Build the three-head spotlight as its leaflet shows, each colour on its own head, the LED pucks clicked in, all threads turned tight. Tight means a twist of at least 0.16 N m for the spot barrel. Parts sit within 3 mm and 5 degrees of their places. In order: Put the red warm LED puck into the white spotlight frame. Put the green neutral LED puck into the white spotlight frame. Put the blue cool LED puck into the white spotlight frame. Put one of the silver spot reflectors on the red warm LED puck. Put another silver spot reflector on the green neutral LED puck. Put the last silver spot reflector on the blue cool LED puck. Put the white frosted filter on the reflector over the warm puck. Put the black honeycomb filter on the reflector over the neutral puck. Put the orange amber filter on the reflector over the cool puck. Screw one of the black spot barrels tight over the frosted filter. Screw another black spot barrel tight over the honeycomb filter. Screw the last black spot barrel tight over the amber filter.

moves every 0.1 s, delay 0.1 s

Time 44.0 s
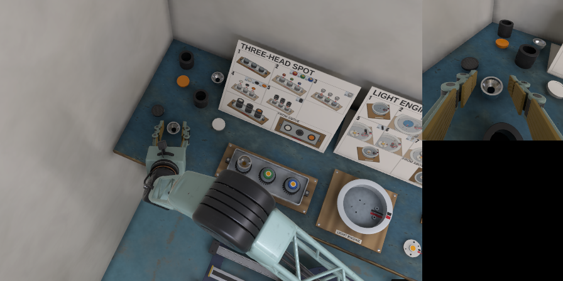C571 R472840379504558581600500495069e515686280

hold
hold
R500500500500500500460
R500500500500500500460
R500501500500500500460
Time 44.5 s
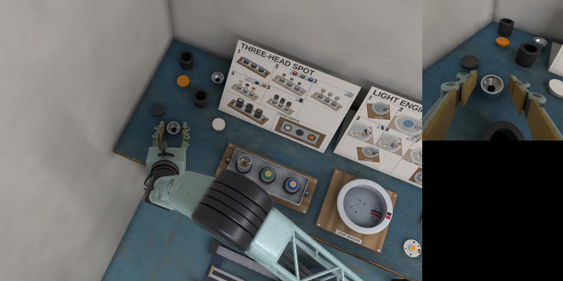C571 R472841379504558581600500495069e514687280

R500501500500500500460
R500501500500500500460
R500500500500500500490
R500500500500500500490
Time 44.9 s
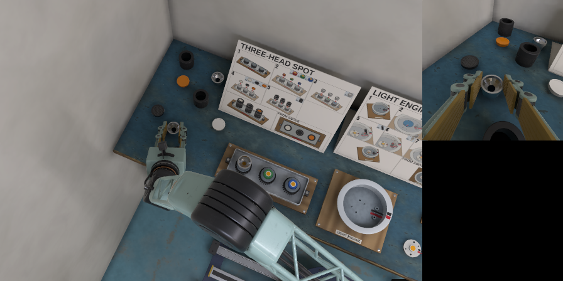C571 R472841379504558581600500495046e514687280

R500500500500500500490
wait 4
R502492499
R506483497
R516474491500502500500
R527471486499504500500
R537472480500506500500
